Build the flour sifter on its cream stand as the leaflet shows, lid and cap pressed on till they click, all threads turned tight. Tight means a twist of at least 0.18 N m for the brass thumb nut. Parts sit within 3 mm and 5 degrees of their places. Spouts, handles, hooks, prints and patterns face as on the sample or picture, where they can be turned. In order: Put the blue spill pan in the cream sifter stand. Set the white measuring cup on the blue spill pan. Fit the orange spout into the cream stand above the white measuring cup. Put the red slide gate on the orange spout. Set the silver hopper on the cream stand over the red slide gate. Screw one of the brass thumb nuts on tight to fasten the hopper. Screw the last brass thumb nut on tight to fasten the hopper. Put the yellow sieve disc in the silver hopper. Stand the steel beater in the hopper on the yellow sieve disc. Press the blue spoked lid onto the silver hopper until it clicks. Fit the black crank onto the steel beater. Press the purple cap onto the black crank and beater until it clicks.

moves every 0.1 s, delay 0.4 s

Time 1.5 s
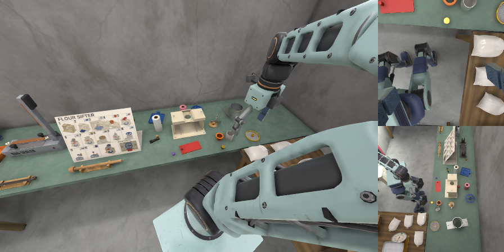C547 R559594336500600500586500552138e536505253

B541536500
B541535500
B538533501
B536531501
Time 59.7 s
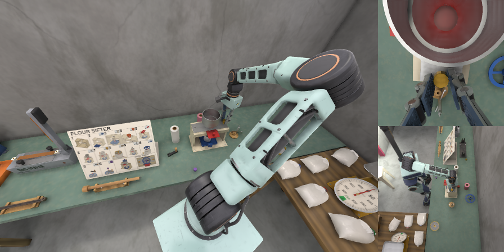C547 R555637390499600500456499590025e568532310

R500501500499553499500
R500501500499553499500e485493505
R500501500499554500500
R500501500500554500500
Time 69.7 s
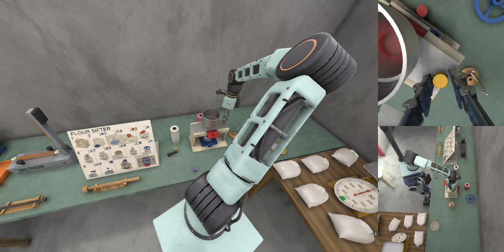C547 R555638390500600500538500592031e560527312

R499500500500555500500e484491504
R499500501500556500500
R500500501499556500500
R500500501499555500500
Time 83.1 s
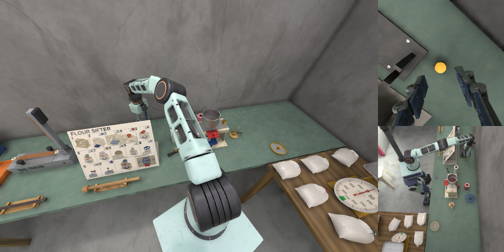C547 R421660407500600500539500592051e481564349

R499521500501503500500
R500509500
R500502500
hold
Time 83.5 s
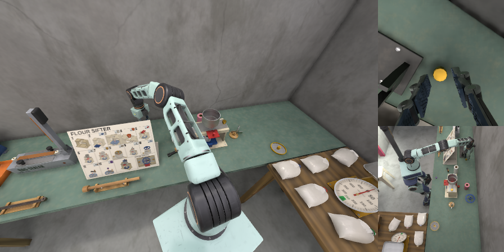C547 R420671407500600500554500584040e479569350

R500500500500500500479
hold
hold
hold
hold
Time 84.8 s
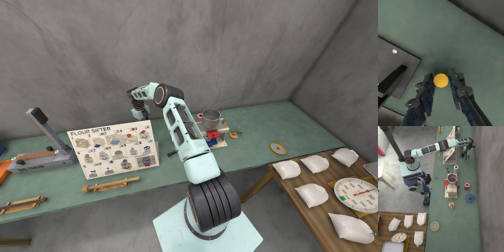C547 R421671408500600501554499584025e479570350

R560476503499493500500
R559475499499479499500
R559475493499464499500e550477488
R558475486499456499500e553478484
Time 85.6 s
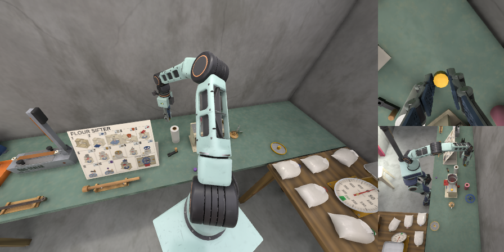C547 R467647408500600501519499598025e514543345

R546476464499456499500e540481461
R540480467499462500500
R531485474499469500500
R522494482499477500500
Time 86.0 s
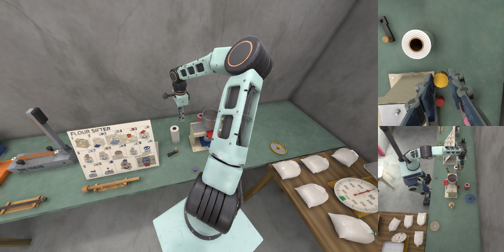C547 R490636396500600502451498587025e536532333

R513502489499485500500
R507510494499490500500
R504513497500495499500
R501509499
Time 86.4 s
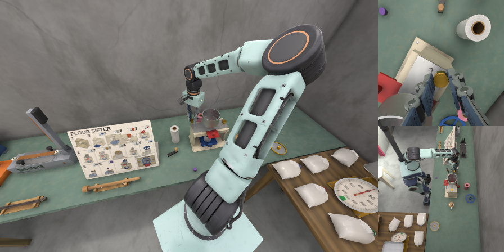C547 R505628383499600502414498551025e552525317

R500503500500500500500
hold
hold
R499503500
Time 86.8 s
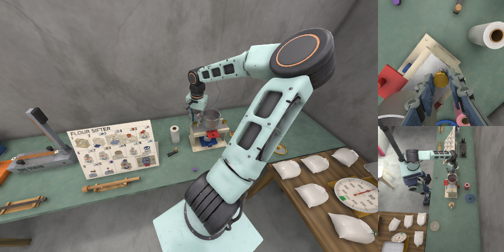C547 R509633380500600501408499539025e555526315

R499506500
R499507500
R500506500
R500506500
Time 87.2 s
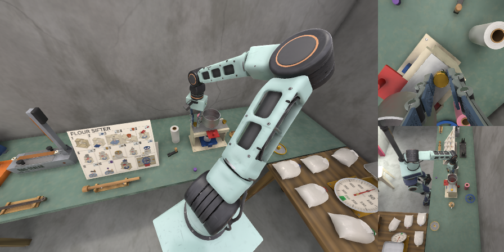C547 R509633380499600501408499539025e556526315

R500505500
R500503500
hold
hold
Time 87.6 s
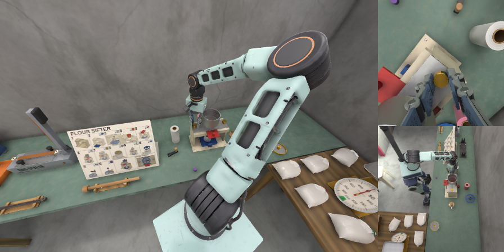C547 R508636380499600501408499540025e556527316

R500502501500522500490
R500502501500544500500e486489498
R500502501500553500500
R500502501500554501500
R500502501500554500500
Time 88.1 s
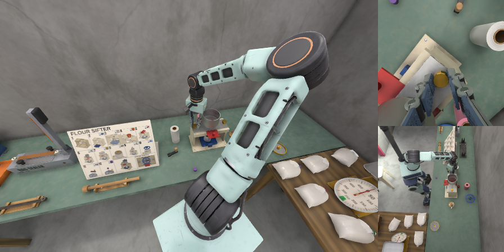C547 R508637380500600501408499540025e555527317

R500502501500553500500
R500502501500554500500e481491497
R500502501500555500500
R500501501500555500500
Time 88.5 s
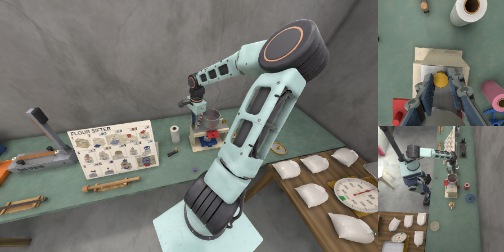C547 R508637380499600501457499590025e548522316

R499501501500554500500
R500501501500553501500
R500501501500553501500e487496500
R500501501499554500500
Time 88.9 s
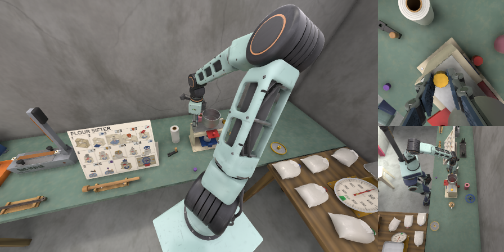C547 R508637380499600501533499594024e540517314

R500501501499553501500
R500501501500553501500
R500501501500553500500
R500501501500553500500
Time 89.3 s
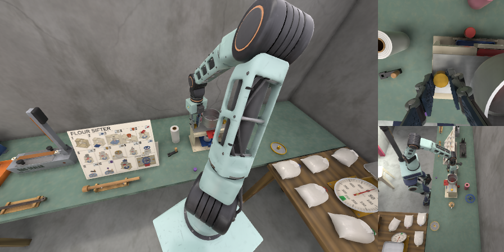C547 R508637380500600501591500541024e532514313

R500501501500553500500e490498499
R500501501500553500500
R500501501500552500500
R500501501500553500500
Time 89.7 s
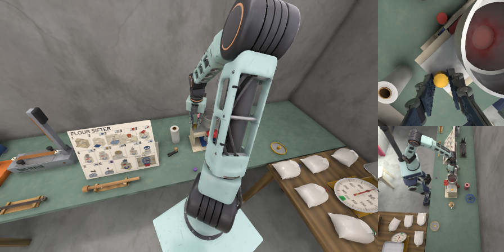C547 R508637380500600500593501463024e525513313

R500500501500554500500
R500500501500553500500
R500500501500552501500e492500500
R500500501500552501500
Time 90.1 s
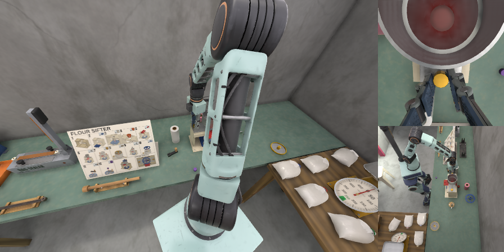C547 R508637380500600501539501408024e520512312

R500500501499553500500
R500500501499554500500
R500500500500545501510
R500500500500508501507
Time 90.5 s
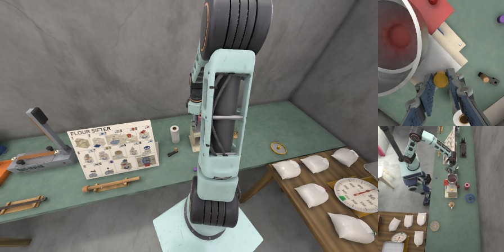C547 R508637380500600501461501408024e515511312

R500500500500468500500e510501502
R500501500500450499500
R500500500500446500500
R499500500500446500500
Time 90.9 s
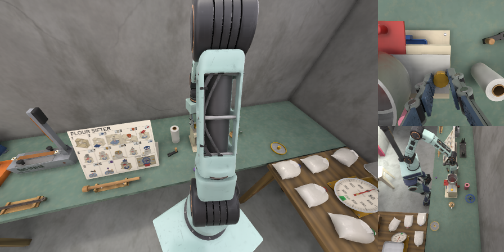C547 R508637380500600501408500460025e510511311

R500500500500447500500
R501500499500446500500e514501500
R501500500501447500500
R500500500501447500500
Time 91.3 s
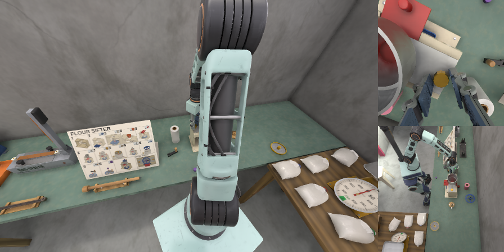C547 R508637380500600501448501414032e514511312

R499500500500446500500
R500500500500446499500
R501500500500447500500e515503502
R500500500500447500500
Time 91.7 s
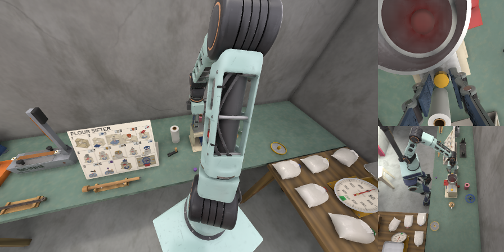C547 R508637380500600501525501403032e519511312

R500500501500447500500
R499500500500446500500
R500500499500446500500e517504501
R501500500501446500500
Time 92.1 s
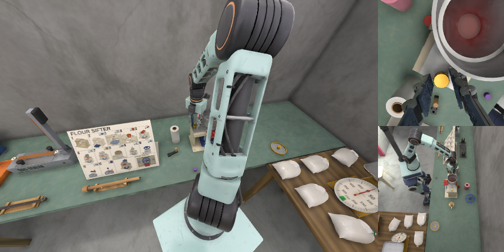C547 R508637380500600501588501452032e525512312

R501500500501446500500
R499501500500447500500e518507503
R499500500500447499500
R500500500500447499500
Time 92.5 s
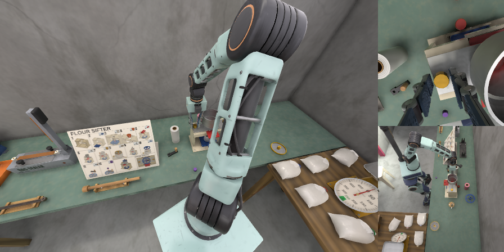C547 R508637380499600501596500530032e531514313

R500500500500446500500e521510503
R501501500500447500500
R501500500500447500500
R499500500500447500500e521513504
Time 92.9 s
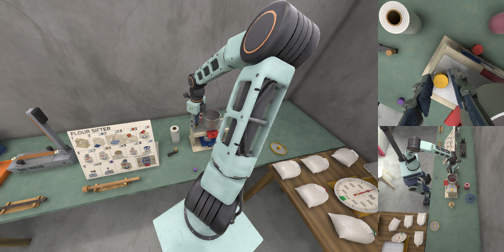C547 R508637380500600501545499589032e538517314

R500500500501454500483
R501500500500492500500
R500500500500532500500
R499500500500550500500
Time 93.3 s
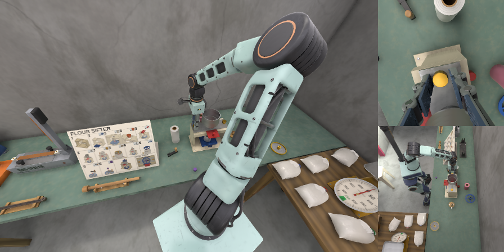C547 R508637380500600501466499594032e546521315

R499500500500554500500e481489497
R499500500500555500500
R499500501500554501500
R499500501500553501500
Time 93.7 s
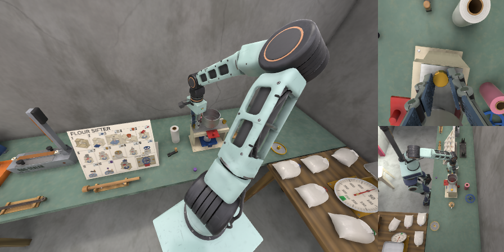C547 R508637380500600501452499588025e548522315

R499500501500553500500
R499500502500553500500e484495499
R499500502500554500500
R499500502500553501500
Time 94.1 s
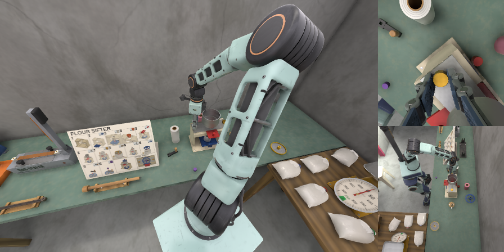C547 R509637380499600501531499595024e540517314

R499500502500554501500
R499500502500554500500
R500500502500554500500e488497500
R500500502500553500500
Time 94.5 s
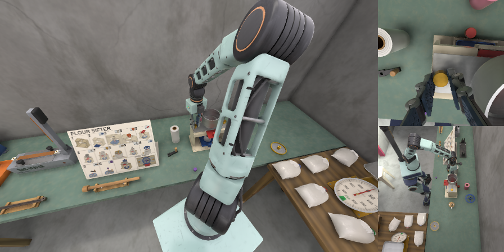C547 R508637380500600501590500544024e532514313

R500500502500553500500
R500500502500554500500
R501500502500554500500
R501500502500554500500
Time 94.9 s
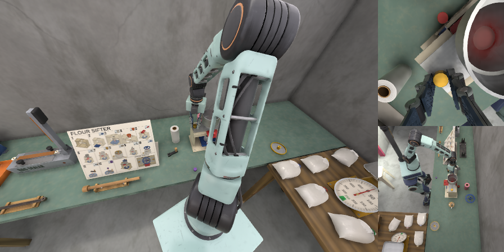C547 R508637380500600500594500465024e526513313

R501500501500553500500e491499499
R501500501500553499500
R501500501500554500500
R501500501499554500500
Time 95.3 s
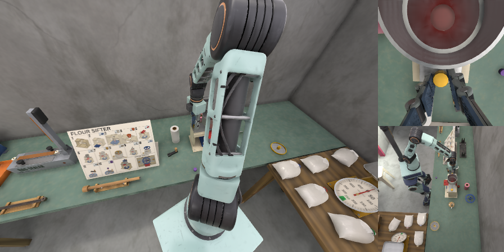C547 R508637380499600500539501408024e520512312

R501501500499553500500
R501500500499554500500
R501500500499550500500e492500500
R500500500499531500500
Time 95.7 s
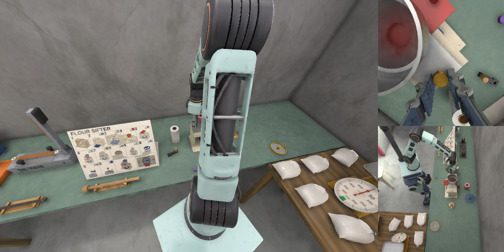C547 R508637380499600501461501408024e515511312

hold
R500500499500502500500
hold
hold
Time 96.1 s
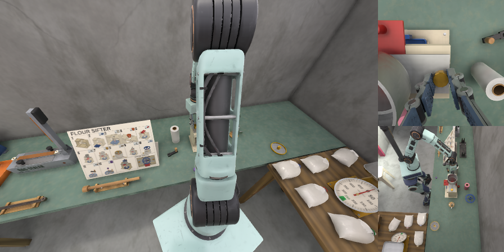C547 R508637380499600501407500462024e510511311

R500500499500477500510
R500500499500455500507
R500500500500447500500
R500500501501446500500e513501501
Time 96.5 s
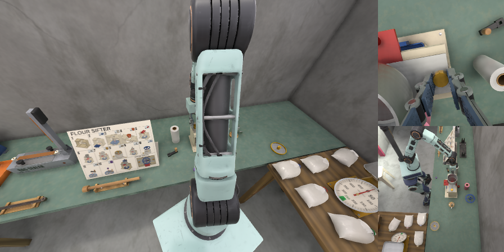C547 R508637380500600501404500472024e510511311

R500500500501446500500
R500500500500447500500
R500500500500447499500
R500500500500446500500e513501501
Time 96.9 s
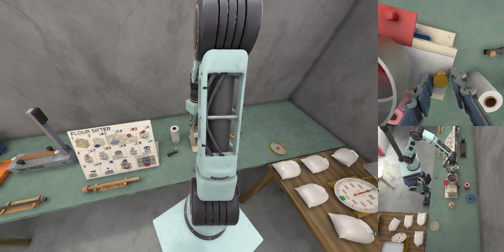C547 R508637380499600501432500427031e512511312

R500500500500447500500
R501500501501447500500
R500500500501446500500
R500500499500446500500e515503501
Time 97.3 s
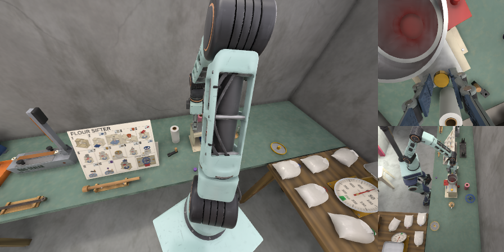C547 R508637380500600501506501400031e517512312

R500500500500447500500
R500500501500447500500
R500500500500446500500
R500501500500446500500e517505502
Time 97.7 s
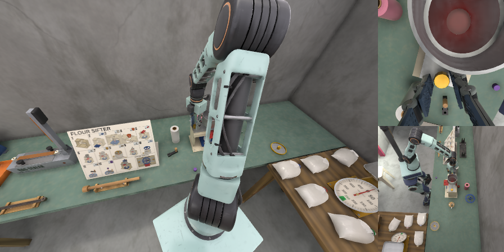C547 R508637380500600501576501435031e523512312

R500500500501446500500
R500500500501447500500
R500500499500447499500e518506503
R500500500500447499500
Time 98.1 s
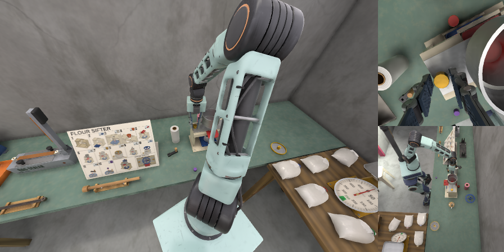C547 R508637380499600501600501510031e529513313

R500500501500447500500
R500500500500446500500
R500500500500448500500e520511503
R500500500500447500500
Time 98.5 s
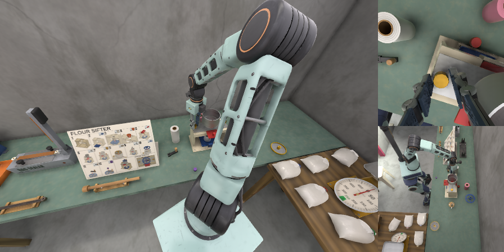C547 R508637380500600501561499579031e536516314

R500500500501447500500
R500500500501454500483
R500501500500492500500e505504502
R500501500499531500500
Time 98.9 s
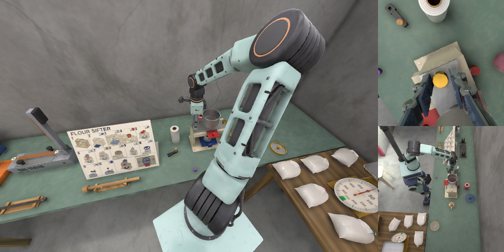C547 R508637380500600501486499599031e544520315

R499501500500550500500
R499501500500554500500
R499501501500554500500e481490498
R499501501500554500500
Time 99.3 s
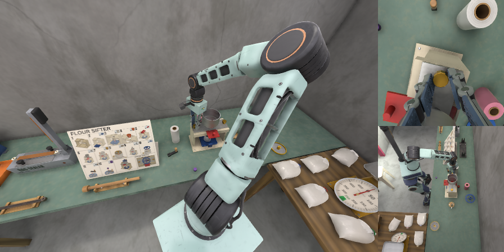C547 R508637380499600501438499578025e550523316

R499501501500554501500
R499501501500554501500
R499501501500554500500
R499501502499553500500e485496499
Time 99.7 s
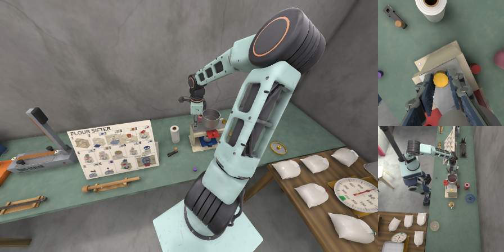C547 R508637380500600501510499599024e542518315

R499501502500554501500
R499501502500554501500
R500501502500554500500
R500501502500554500500
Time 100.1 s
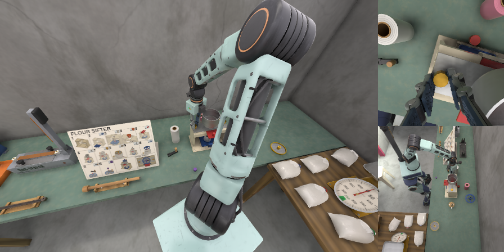C547 R508637380500600501579500562024e533515313

R500501502500554500500e489497499
R500501502500554500500
R500501502500554500500
R500501501500554500500
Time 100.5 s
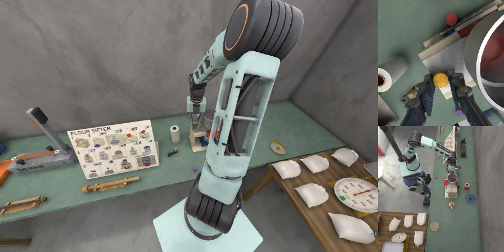C547 R508637380500600500599500486024e527513313

R501501501500554500500
R501501501500554500500e490499500
R501501501500553500500
R501501501499553500500
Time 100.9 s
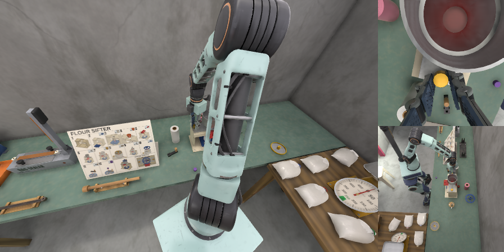C547 R508637380499600500558501418024e521512313

R500501501499554500500
R500501500499554500500
R500501500500553500500e491500500
R500501500499545500510
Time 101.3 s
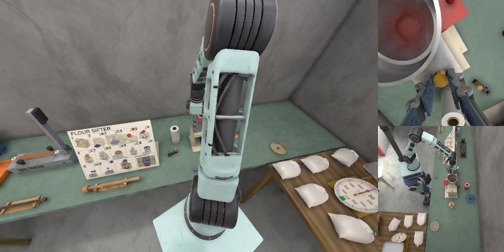C547 R508637380499600501481501402024e516511312

R500501500499509500507
R500501500500469499500
R501500500501450500500
R500499500501445500500
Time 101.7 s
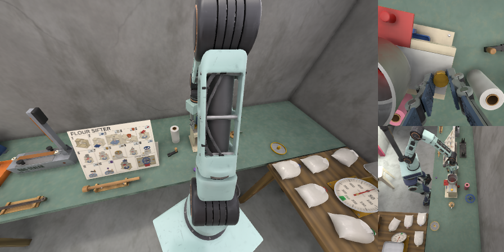C547 R508637380499600501416500446024e511511312

R500499500500446500500e513501500
R500500500500447500500
R500501500500446500500
R500500500500447500500
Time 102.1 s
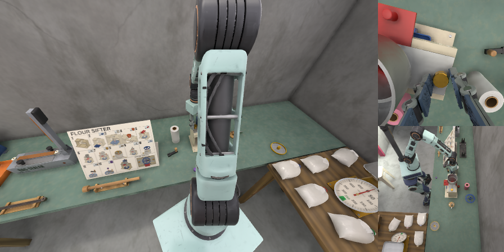C547 R508638380500600501431500427031e513511312

R500500500501446500500e514501501
R500500500501446500500
R500500500500447500500
R500500500500447499500
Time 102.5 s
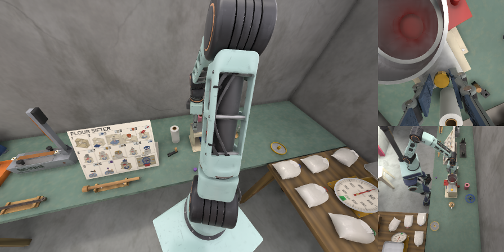C547 R508637380500600501506501400031e517512312

R500500500500447499500e515503501
R500500500500447500500
R501500500500447500500
R500500500500447500500
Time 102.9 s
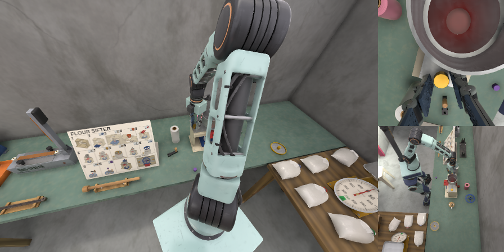C547 R508638380499600501576501435031e523512313

R500500500500447500500
R500500500500447500500e518506502
R500501500500447500500
R500500500501446500500
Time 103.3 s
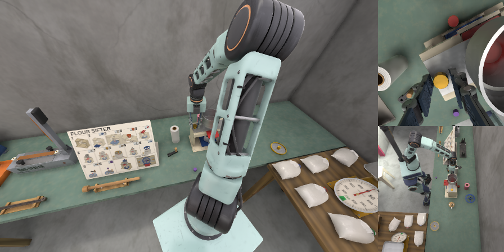C547 R508638380500600501599500510031e529514313

R500500500501446500500
R500500500500446500500e520510503
R500501500500447499500
R500500501500447500500e522512504
